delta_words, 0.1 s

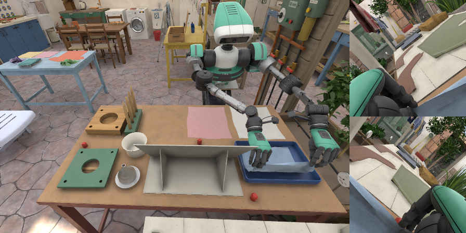R 333 600 400, -6 91 -41, 4 -41 -91, 0, tips 14 35 124, 20 48 124, 4 51 124, -13 46 122, -28 49 109. L 533 581 392, -12 91 -39, 15 40 90, 0, tips 12 -44 124, 22 -52 126, 3 -52 127, -13 -47 122, -27 -49 109. Base. Camera 696, -2 63 77, 100 3 0

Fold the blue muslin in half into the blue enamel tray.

R left 1 down 1 away 9 tipaway 2t502512496i500492497m500499499r500500500l501500500 L right 1 away 12 tipaway 1 cw 1 open 1t504485495i498514494m502508496r500500500l500499500 B500500500
